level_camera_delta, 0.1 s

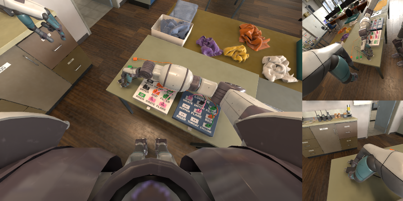R -202 663 402, -47 82 -32, -55 1 83, 7, tips 22 39 153, 23 78 155, 9 54 81. L -462 343 462, -1 100 0, -96 -1 -26, 19, tips 21 -31 153, 22 -86 155, 9 -55 93. Base. Head 0 69. Camera 696, 0 93 36, 100 0 0

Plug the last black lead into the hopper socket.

R500466502510494486493t502515495i503485495m500501498 L500501500500500500501t500501501i500500500m500500500 B500500500
